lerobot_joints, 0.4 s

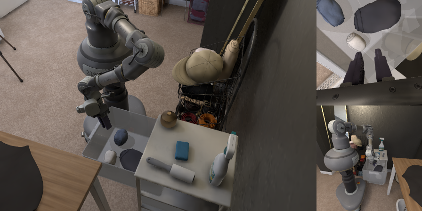R joints -61 91 -42 132 -37 -80 115, 344 126 684, 23 39 -89, 35 82 45, 24. Torso joints 129. Camera 904 529 1620, -62 -16 -76, -29 96 4
{"j1.pos": -60.8, "j2.pos": 90.7, "j3.pos": -42.5, "j4.pos": 132.4, "j5.pos": -36.9, "j6.pos": -79.8, "j7.pos": 114.7, "grip.pos": 26, "t1.pos": 128.7}

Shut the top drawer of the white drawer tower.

{"j1.pos": -44.3, "j2.pos": 100.5, "j3.pos": -51.9, "j4.pos": 129.4, "j5.pos": -50.0, "j6.pos": -94.4, "j7.pos": 101.5, "grip.pos": 0, "t1.pos": 129.3}
